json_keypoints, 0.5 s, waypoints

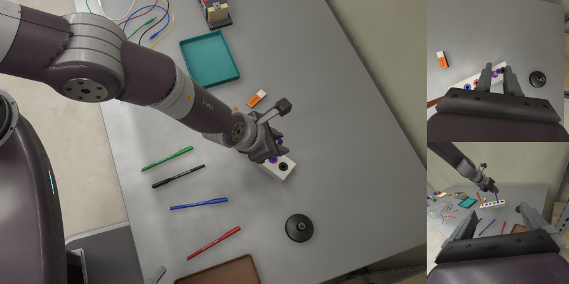R 313 -149 1065, 78 60 -18, 60 -80 -5, 94. L 586 102 954, 61 1 -80, 2 -100 0, 28. Camera 364 -160 1721, 10 37 -92, 96 -26 0
{"right": {"points": [220.0, -220.8, 1086.2, 279.1, -103.4, 1067.2, 347.8, -194.1, 1062.0]}, "left": {"points": [513.6, 101.4, 1049.3, 586.7, 78.5, 954.0, 585.9, 126.1, 953.8]}}

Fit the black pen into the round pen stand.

{"right": {"points": [219.2, -221.1, 1086.2, 278.3, -103.7, 1067.2, 347.1, -194.5, 1062.2]}, "left": {"points": [441.0, 101.0, 1079.5, 513.8, 77.8, 983.9, 513.2, 125.3, 983.8]}}
